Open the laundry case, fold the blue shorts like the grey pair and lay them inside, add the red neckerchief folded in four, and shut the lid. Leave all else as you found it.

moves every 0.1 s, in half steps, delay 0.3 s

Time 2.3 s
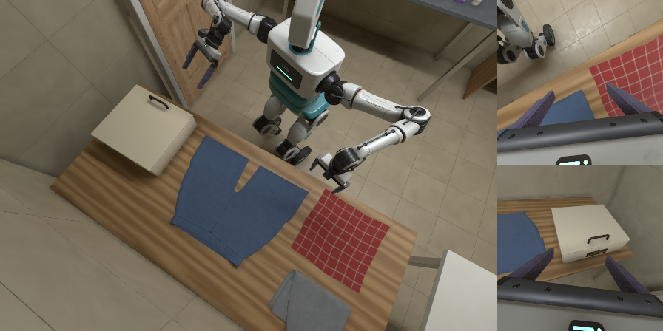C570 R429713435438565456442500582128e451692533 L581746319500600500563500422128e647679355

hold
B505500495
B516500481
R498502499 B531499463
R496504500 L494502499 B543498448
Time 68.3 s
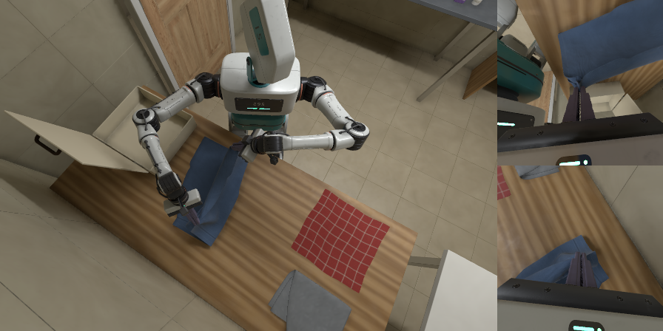C570 R442741272515591461407500462002e397692364 L479726352444577531451500413004e591682342

R472530517 L456544526
R472532517 L457544524
R472532517 L458544522e458516490
R473532515 L458546522
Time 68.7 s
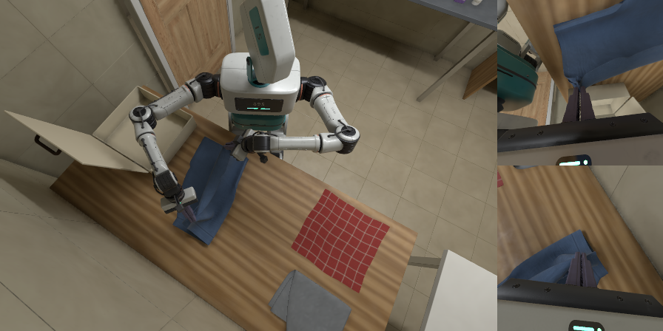C570 R435749276516591461407500462002e390695370 L469737358444577531451500413004e581684339

R474532513 L460546521
R476532514 L460548521
R476534514 L460548521
R473534515 L461550520
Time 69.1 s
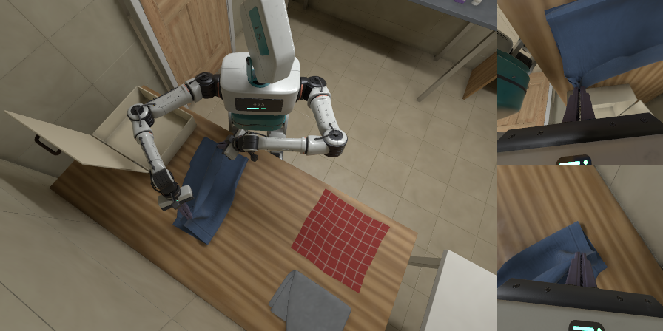C570 R429756279516591461407500463002e386698374 L460747363444577531451500413004e571687337

R474534513 L464550519
R477534512 L464550519
R477534512 L464548519
R480530512 L468544516
